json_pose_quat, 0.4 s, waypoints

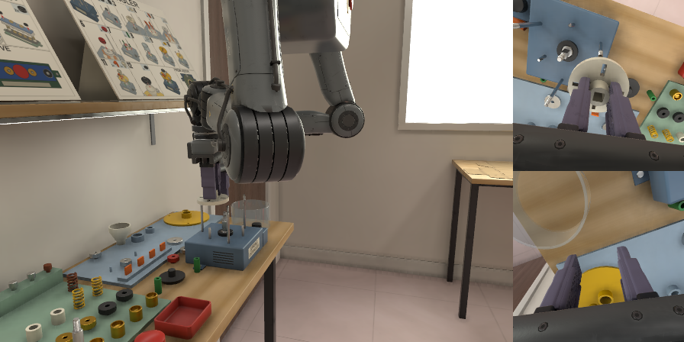R 277 -178 105, 0 1 -100, 19 98 1, 45. L 186 60 177, -1 -3 -100, -12 99 -2, 23. Base. Camera -174 819 383, 31 -93 -19, -95 -31 -1
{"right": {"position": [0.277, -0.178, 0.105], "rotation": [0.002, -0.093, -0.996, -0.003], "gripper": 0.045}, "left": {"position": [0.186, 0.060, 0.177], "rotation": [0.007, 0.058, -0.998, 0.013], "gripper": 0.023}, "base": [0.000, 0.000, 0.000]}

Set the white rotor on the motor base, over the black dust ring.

{"right": {"position": [0.282, -0.187, 0.103], "rotation": [-0.001, -0.089, -0.996, 0.000]}, "left": {"position": [0.182, -0.003, 0.139], "rotation": [-0.002, 0.017, -1.000, 0.004], "gripper": 0.000}}
